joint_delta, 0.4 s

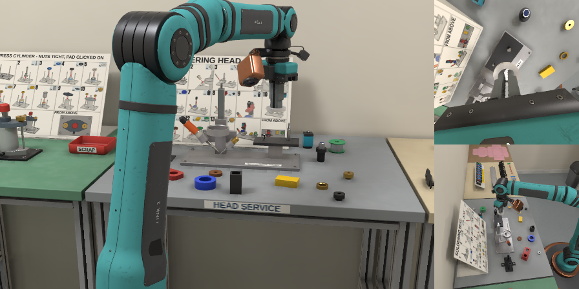R joints -1 6 87 0 86 -158, 723 10 165, 1 -1 -100, -36 -93 0, 7. Camera -568 -568 468, 82 49 -28, 51 -86 0

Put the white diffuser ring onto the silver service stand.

R401448553505501505503
